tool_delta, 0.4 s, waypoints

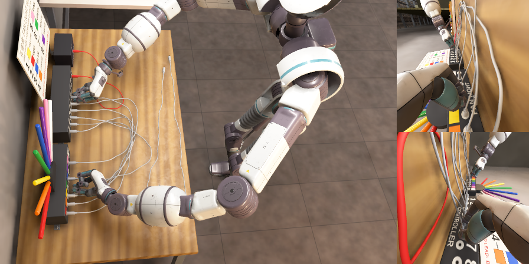R -327 1562 1095, -85 50 -17, 12 -12 -99, 0, tips 19 46 153, 25 72 155, 9 56 78. L -261 1564 657, -86 50 -4, 11 12 -99, 0, tips 21 -47 153, 26 -63 155, 9 -54 89. Base. Camera 1608, 13 85 52, 99 -15 0

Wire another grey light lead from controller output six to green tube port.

R500500500500500500500t500499500i500501500m500499501 L498500498500500500510t501511500i498480502m500500503 B501500500
